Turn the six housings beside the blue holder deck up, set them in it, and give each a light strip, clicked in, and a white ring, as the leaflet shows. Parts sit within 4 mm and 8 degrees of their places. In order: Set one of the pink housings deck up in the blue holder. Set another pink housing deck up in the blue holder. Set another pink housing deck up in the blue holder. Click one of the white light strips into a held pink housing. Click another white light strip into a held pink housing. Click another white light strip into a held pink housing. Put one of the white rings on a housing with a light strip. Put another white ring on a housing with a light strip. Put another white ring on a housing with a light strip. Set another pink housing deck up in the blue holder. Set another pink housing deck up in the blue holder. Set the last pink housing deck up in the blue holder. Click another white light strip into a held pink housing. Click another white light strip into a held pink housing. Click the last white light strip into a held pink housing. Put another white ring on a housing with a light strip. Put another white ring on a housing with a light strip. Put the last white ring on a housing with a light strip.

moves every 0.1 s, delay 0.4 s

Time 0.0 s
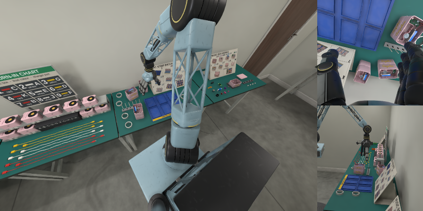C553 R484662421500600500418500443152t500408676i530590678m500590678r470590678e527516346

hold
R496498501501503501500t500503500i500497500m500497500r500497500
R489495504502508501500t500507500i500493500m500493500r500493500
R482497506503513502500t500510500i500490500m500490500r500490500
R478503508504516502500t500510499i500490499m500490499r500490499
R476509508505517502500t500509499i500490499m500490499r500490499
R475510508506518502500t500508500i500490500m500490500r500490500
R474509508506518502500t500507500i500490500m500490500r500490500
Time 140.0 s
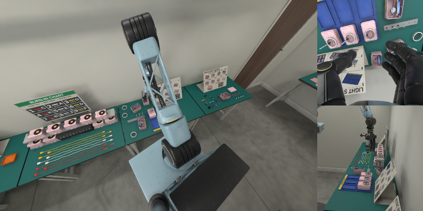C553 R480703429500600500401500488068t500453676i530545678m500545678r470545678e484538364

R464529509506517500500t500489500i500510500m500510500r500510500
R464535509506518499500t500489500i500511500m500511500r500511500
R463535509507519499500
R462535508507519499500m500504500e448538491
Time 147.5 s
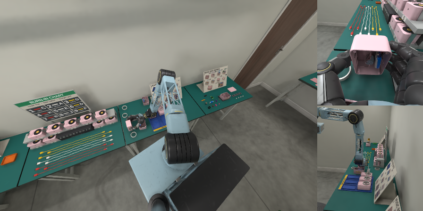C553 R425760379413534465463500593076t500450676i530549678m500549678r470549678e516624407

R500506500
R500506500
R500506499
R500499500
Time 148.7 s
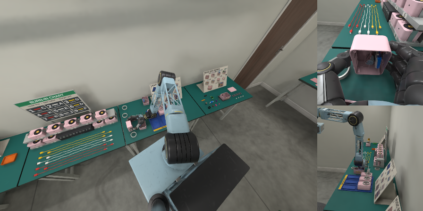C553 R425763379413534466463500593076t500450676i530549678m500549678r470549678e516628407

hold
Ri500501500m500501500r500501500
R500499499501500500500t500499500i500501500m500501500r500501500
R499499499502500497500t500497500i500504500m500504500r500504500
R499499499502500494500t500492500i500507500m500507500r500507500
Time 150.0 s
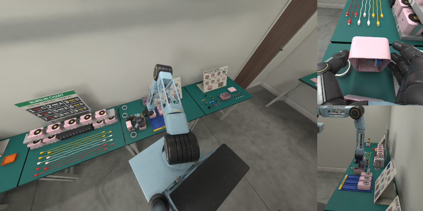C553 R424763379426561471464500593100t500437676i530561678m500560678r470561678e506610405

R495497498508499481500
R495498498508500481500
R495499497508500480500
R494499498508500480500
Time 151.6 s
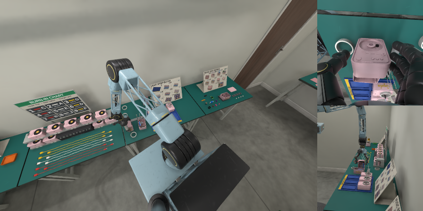C553 R419761377519598507463500593100t500437676i530561678m500560678r470561678e449584373

R495502498508499480500
R495502499508499480500
R496503499508500481500
R496504499509500481500e473543470
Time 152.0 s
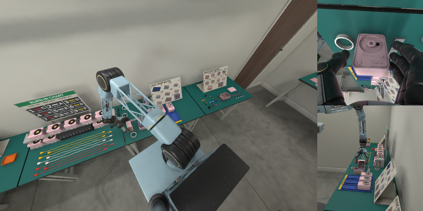C553 R418761377547587518463500593100t500437676i530561678m500560678r470561678e433596362

R496504499509499481500
R496504499508499481500
R497503500508500482500
R498503500507499483500
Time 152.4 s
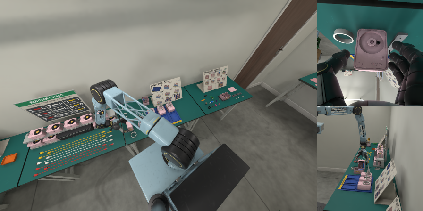C553 R416761376568568527464500593100t500437676i530561678m500561678r470561678e422611352

R498503499506499487500
R499503500504499491500
R500502501
R500501501501500498500
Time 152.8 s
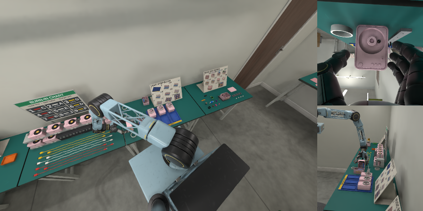C553 R415761376581549532464500593100t500437676i530561678m500561678r470561678e417625344

hold
hold
hold
R501500500
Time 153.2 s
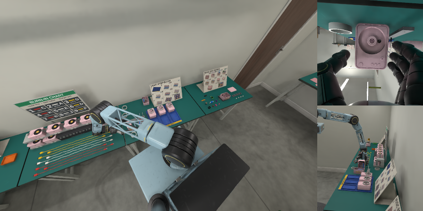C553 R415761376586538534463500593100t500437676i530561678m500561678r470561678e415636339

R501500500
R501500501
hold
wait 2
R504502502t500506500i500497500m500496500r500497500
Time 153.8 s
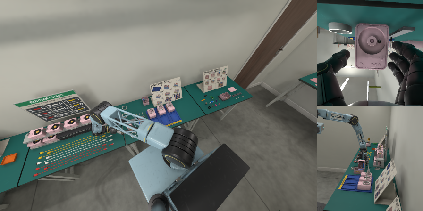C553 R415761376586537534463500593100t500437676i530561678m500561678r470561678e415637339

R506503505t500510500i500494500m500493500r500494500
R507503506499499500500t500512500i500490500m500490500r500490500
R506502505t500509500i500489500m500489500r500489500
Ri500490500m500495500r500490500
Rt500492500i500495500m500495500r500495500
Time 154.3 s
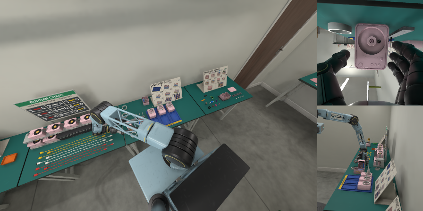C553 R416762377586537534463500593096t500439676i530560678m500559678r470560678e415637340

Rt500504500i500499500m500498500r500499500
Rt500517498i500494499m500492499r500495499
Rt500529495i500488498m500488498r500488498
Rt500530494i500485498m500485498r500485498
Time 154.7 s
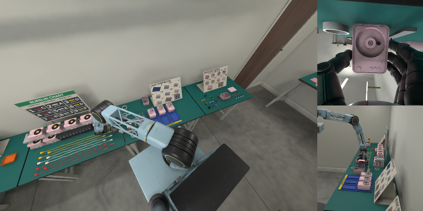C553 R418763378586538535462500593080t500447676i530549678m500550678r470549678e416637340

Rt500529495i500483498m500483498r500483498
Rt500526495i500484498m500484498r500484498
Rt500524496i500485498m500485498r500485498
Rt500523497i500486499r500487499
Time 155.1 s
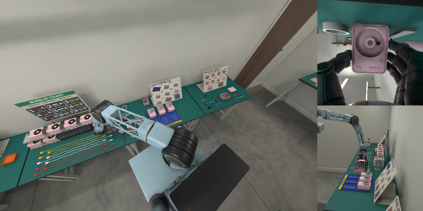C553 R418763378586538535462500593076t500449676i530548678m500548678r470548678e416637340

Rt500522497i500487499m500486499
R499500500t500521497m500487499
Rr500488499
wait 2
R501484500e498483500
R502469500500501501500e499466504
R506463502499504504500e503455512
R513469503497508506500e511454520
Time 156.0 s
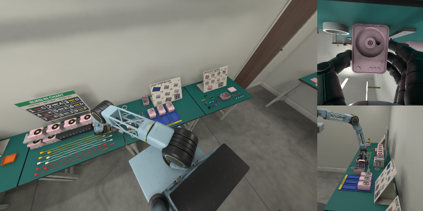C553 R418763378586538535462500593076t500448676i530548678m500548678r470548678e416637340

R519478505496511510500
R523485505496514512500
R525489505497515513500
R524489506497515514500
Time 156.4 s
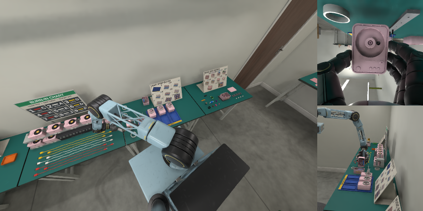C553 R420751379585543530467500594076t500448676i530548678m500548678r470548678e417621345

R524490505498515514500
R525490506498515514500e535462529
R526491505499515514500
R525492505500515514500
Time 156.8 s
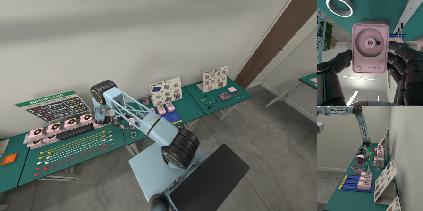C553 R430746380580559512485500599076t500448676i530548678m500548678r470548678e429604358

R525494505501514514500
R525495505501514514500
R526496505502514514500
R526496505503515514500e539471516
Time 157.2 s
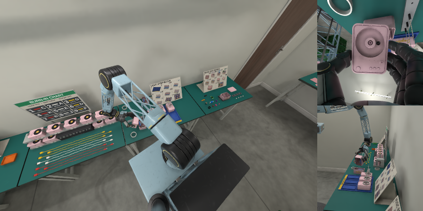C553 R439743381569572498504500600076t500448676i530548678m500548678r470548678e439592367

R526498504503515514500e537473512
R526499504504514514500e537475511
R527501504505514513500e538479512
R526501504506514513500e542482514
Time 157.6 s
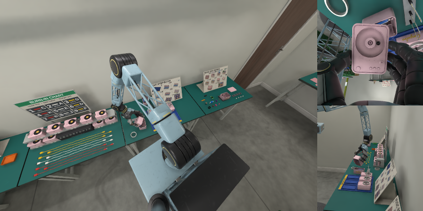C553 R450742383550586487526500597076t500448676i530548678m500548678r470548678e459576377

R526503504506514513500
R526504503507514512500
R526505503508514512500
R525506502508514512500
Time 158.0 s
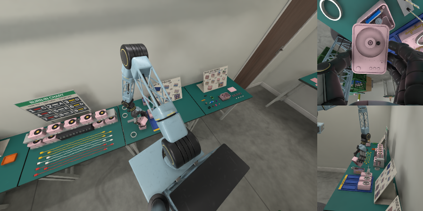C553 R461742384530594485545500589076t500448676i530548678m500548678r470548678e475567382

R526508502509514511500
R526509502509514510500
R524510502510514509500
R525511502511514509500e462516489
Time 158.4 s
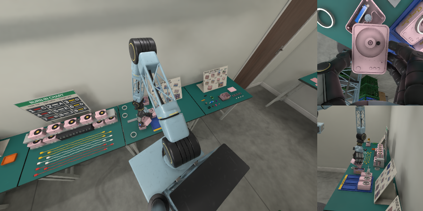C553 R471745386510599492562500578076t500448676i530548678m500548678r470548678e482562383

R525512502512514509500e465524493
R526513503512514508500e464532495
R526513502513514507500e461540496
R525514502513514506500
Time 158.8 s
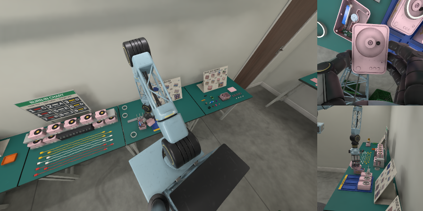C553 R481749387495600505577501564076t500448676i530548678m500548678r470548678e471565379

R523517502512512505500
R520521502510510503500
R513524500507507502500
R505524499504503501500
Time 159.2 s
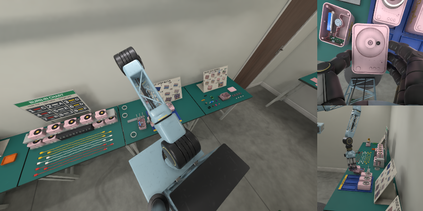C553 R490753388487597521587501549076t500448676i530548678m500548678r470548678e462575378

R501517499502501500500
hold
hold
hold
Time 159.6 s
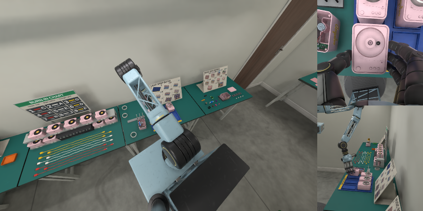C553 R497763389486593534593500537076t500448676i530548678m500548678r470548678e456596383

R500501500
R500503500501500500500
R499505500
R499506499
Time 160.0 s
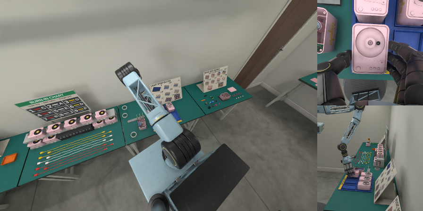C553 R496765389486593535593500537076t500448676i530548678m500548678r470548678e455598383

R500506500501500500500
R500506500
R500505500
R499505500e497506499
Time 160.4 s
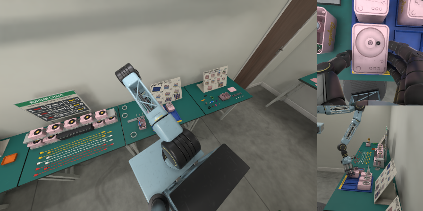C553 R496766389486592536593500537076t500448676i530548678m500548678r470548678e454600382

R500505500e496508498
R500506500e494509497
R500500500e500500500
Re500498500
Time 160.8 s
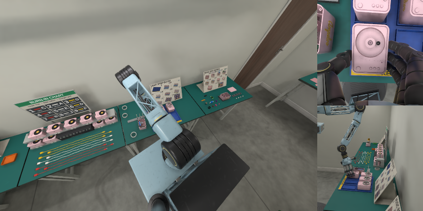C553 R496769389486592536593499537076t500448676i530548678m500548678r470548678e453604382

R500500500
hold
hold
hold
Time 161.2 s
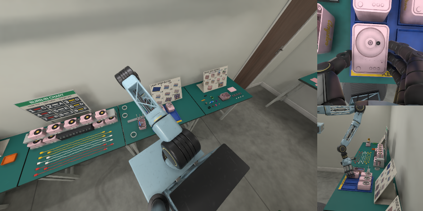C553 R496770389486592536593499537076t500449676i530548678m500548678r470548678e452605382

R501499500t500518498i500489499m500489499r500489499
Rt500508500i500495500m500495500r500495500
Rt500499500i500501500m500501500r500501500
hold
Ri500501500m500501500r500501500
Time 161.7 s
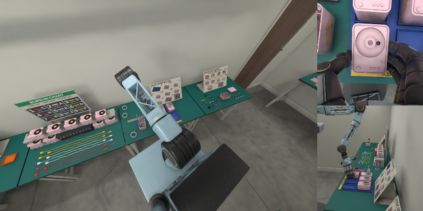C553 R496769389486592536593499537076t500448676i530548678m500548678r470548678e452605382

Rt500500499i500501500m500501500r500501500
Rt500499500i500502500m500502500r500502500
R500497500t500495500i500506500m500506500r500506500
R499487500t500491500i500509500m500509500r500509500
R498475500t500493500
R492468499499501500500
